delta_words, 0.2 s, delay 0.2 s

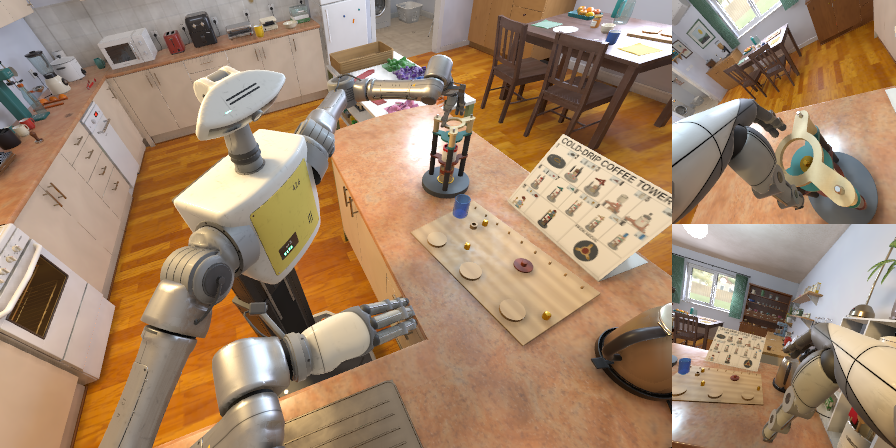R -1 511 259, 44 77 46, 85 -52 5, 104, tips 9 -10 133, 25 112 135, 7 113 135, -11 113 131. L 363 609 1107, 1 100 -2, -67 0 -74, 93, tips 10 3 134, 26 -108 136, 7 -105 135, -11 -43 68. Base. Camera 927, -9 71 70, 99 13 0

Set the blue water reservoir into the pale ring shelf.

R right 0 tipaway 0t500500500i500500500m500500500r500500500 L right 3 up 28 near 45 cw 4 close 1t500499499i500503500m500501500r500500503 B500500500
